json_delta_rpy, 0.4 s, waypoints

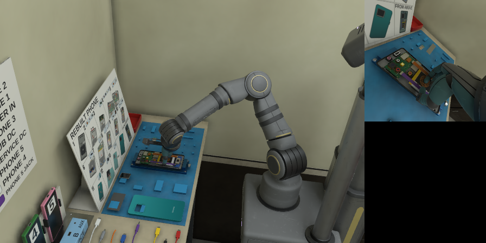R 466 -38 32, 12 14 -98, -1 -99 -14, 6, tips 14 26 90, 15 53 93, 5 36 62. Base. Camera 266 979 928, 12 -81 -57, -99 -16 3

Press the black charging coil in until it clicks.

{"arm": {"position": {"x": -0.3, "y": 0.6, "z": 11.4}, "rotation": {"roll": 0.8, "pitch": 0.2, "yaw": 0.0}, "grip": 0.09, "thumb": {"thumb_x": 0.1, "thumb_y": -0.7, "thumb_z": -0.2}, "index": {"index_x": -0.2, "index_y": 1.7, "index_z": 0.2}, "middle": {"middle_x": -0.1, "middle_y": 0.1, "middle_z": -0.5}}}
